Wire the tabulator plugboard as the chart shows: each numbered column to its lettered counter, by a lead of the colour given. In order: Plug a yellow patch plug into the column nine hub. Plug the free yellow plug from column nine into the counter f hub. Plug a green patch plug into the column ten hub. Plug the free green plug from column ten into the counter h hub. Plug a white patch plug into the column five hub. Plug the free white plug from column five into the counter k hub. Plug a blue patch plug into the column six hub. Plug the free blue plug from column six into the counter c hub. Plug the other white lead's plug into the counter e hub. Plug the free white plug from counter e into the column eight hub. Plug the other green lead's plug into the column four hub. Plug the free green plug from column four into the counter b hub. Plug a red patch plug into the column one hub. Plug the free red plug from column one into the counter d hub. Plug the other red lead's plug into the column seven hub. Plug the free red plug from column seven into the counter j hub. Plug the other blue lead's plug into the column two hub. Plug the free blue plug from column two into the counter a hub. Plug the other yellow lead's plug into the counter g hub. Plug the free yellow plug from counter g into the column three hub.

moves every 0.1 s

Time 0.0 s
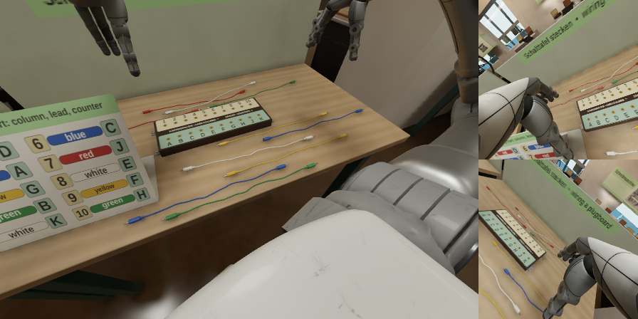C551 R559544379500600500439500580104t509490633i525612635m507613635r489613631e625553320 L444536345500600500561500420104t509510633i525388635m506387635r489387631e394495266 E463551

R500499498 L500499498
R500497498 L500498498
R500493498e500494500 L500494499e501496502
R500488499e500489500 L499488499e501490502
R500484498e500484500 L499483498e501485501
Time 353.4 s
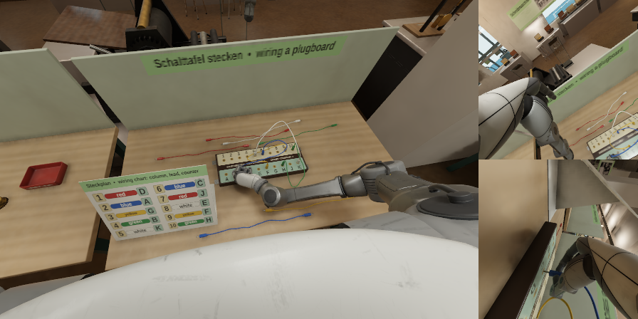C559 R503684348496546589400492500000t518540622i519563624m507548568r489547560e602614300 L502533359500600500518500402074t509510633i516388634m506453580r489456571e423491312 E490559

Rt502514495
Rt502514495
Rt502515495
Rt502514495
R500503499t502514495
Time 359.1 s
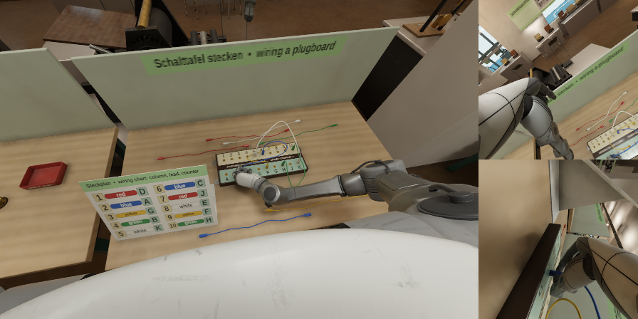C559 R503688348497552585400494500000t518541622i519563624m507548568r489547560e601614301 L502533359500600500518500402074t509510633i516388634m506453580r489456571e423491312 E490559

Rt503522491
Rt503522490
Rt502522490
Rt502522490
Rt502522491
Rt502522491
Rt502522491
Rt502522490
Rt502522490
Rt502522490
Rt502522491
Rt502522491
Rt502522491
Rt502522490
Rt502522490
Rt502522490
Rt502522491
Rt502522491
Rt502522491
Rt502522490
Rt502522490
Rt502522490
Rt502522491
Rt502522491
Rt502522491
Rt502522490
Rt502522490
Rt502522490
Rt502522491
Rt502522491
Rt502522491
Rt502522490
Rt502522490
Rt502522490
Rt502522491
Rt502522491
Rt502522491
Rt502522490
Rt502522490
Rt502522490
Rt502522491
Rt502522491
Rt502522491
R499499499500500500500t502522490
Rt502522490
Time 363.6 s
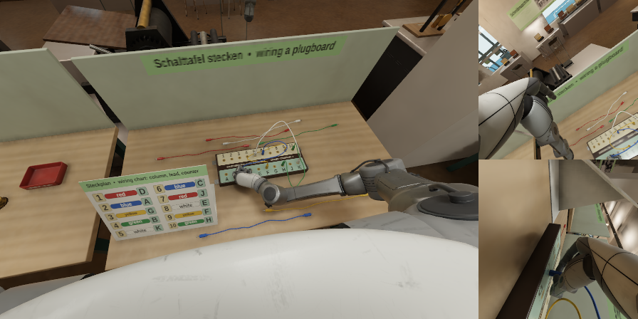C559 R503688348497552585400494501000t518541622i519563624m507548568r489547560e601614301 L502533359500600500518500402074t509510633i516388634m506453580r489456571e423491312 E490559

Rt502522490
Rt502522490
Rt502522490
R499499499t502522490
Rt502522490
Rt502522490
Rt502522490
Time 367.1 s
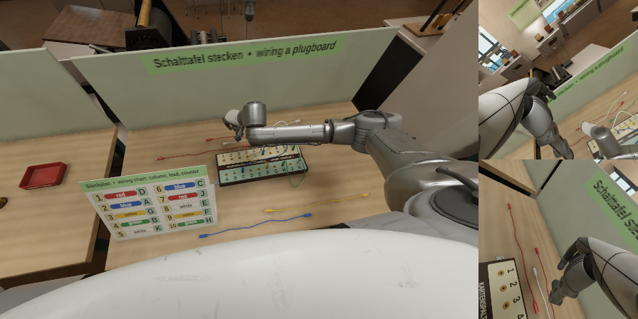C559 R493657381506599513428495569012t516531622i518571624m507547580r489543571e590594326 L502533359500600500518500402074t509510633i516388634m506453580r489456571e423491311 E490559

R497518525483520518500
R498524520485520519500
R500529516487519520500
R501534512488519522500e490528482
R501538509490519522500
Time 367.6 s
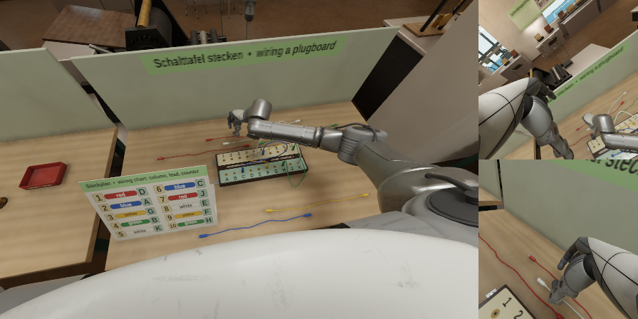C559 R490670391470595488458499591012t516531622i518571624m507547580r489543571e585604320 L502533359500600500518500402074t509510633i516388634m506453580r489456571e423491311 E490559

R500539507492517521500
R497537504494514518500
R495534501497509511500
R494528498500505504500
R496515498
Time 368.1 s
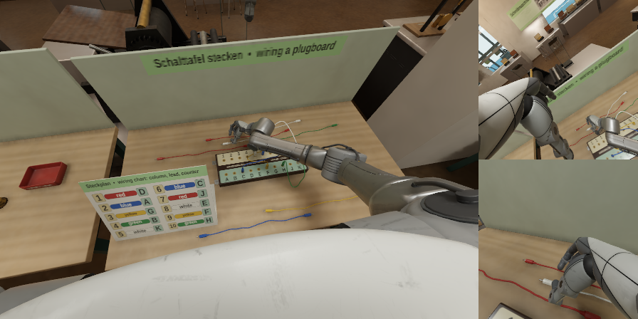C559 R487687394444582487478501598012t516531622i518571624m507547580r489543571e575617312 L502533359500600500518500402074t509510633i516388634m506453580r489456571e423491311 E490559

hold
hold
hold
R500500498500500500500
hold
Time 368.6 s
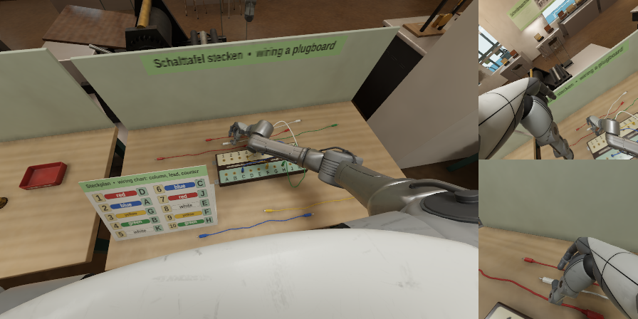C559 R487689394445582488479500598012t516531622i518571624m507547580r489543571e574618311 L502533359500600500518500402074t509510633i516388634m506453580r489456571e423491311 E490559

hold
hold
R499498498
hold
hold
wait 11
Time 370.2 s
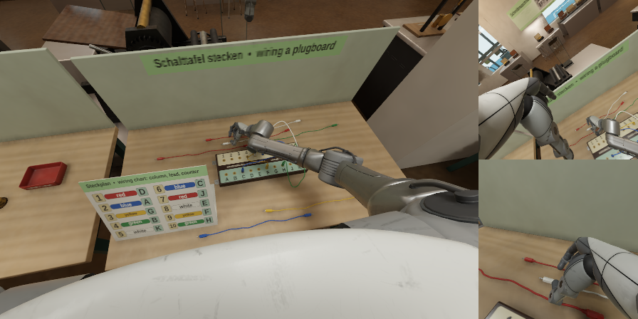C559 R487689394445582488479500598012t516531622i518571624m507547580r489543571e574618311 L502533359500600500518500402074t509510633i516388634m506453580r489456571e423491311 E490559

R494505499
R490512499
R488515499
R490515500
R493516500500501501500
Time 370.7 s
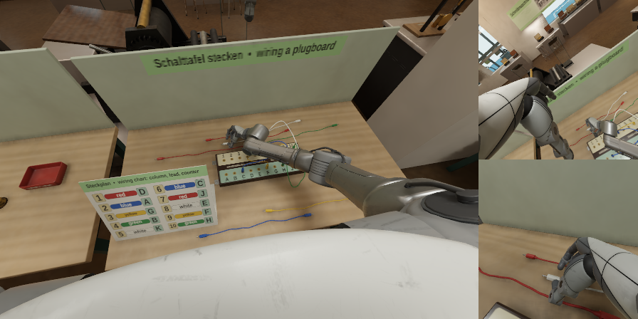C559 R483696394444582487478500598012t516531622i518571624m507547580r489543571e567619311 L502533359500600500518500402074t509510633i516388634m506453580r489456571e423491311 E490559

R495516499
R497512498
R498506498501500499500
R500502499
hold
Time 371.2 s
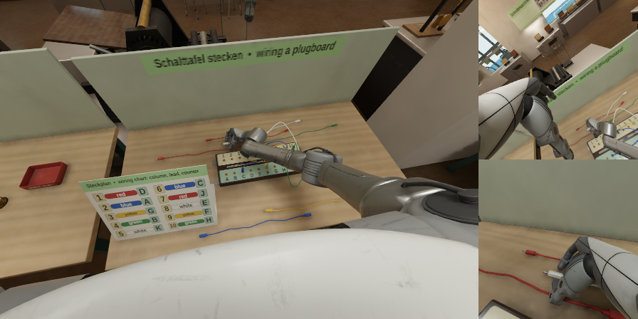C559 R482700395444582488479500598012t516531622i518571624m507547580r489543571e561619312 L502533359500600500518500402074t509510633i516388634m506453580r489456571e423491312 E490559

hold
R500502498t500503500i500497500
Rt501504500i501495500
R500502498
Rt500503501i500496501
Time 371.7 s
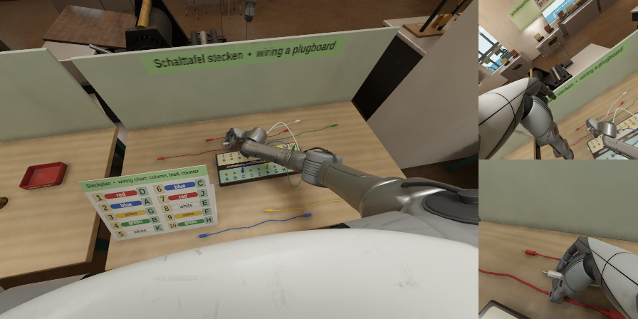C559 R482700395444582488479500598007t517533621i519566623m507547580r489543571e561619312 L502533359500600500518500402074t509510633i516388634m506453580r489456571e423491311 E490559

Rt500503501i500496501
Rt500503501i500495500
Rt501504500i501495500
Rt501504500i501495500
Rt500502500i500498499
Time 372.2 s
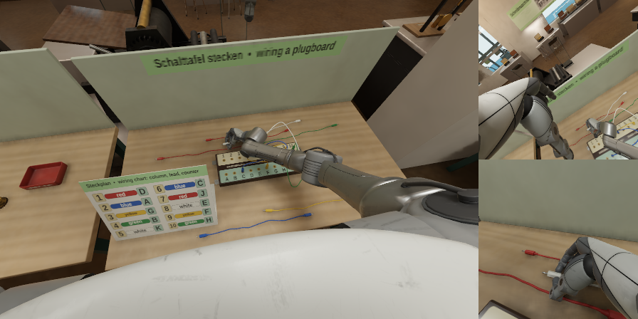C559 R482700395444582488479500598002t517536622i520561624m507547580r489543571e561619312 L502533359500600500518500402074t509510633i516388634m506453580r489456571e423491311 E490559

Rt501507498i501493496m500500498r500500498
Rt501513496i502488493m500500496r500500497
Rt501514495i502487493r500500497
Rt501513496m500500497r500500497
Rt501513496m500500497r500500497
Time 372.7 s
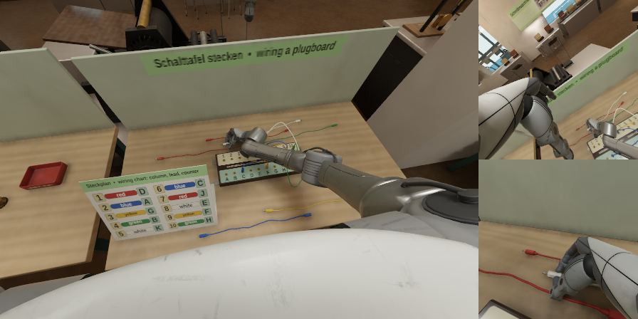C559 R482700395444582488479500598000t518537621i519560623m507547575r489543567e561619312 L502533359500600500518500402074t509510633i516388634m506453580r489456571e423491311 E490559

Rt501513496m500500497r500500497
Rt501513496m500500497r500501497
Rt501513496m500500497r500501497
Rt501513496m500500497r500501497
Rt501513496m500500497
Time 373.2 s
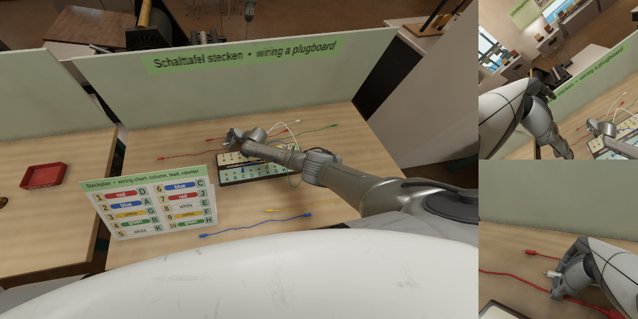C559 R482700395444582488479500598000t518537621i519560623m507547570r489545562e561619312 L502533359500600500518500402074t509510633i516388634m506453580r489456571e423491311 E490559

Rt501513496m500501497r500501498
Rt501513496
Rt501513496r500502499
Rt501513496
Rt501513496
Rt501513496
Rt501513496
Rt501513496
R500498498t501513496
R500490497t501513496
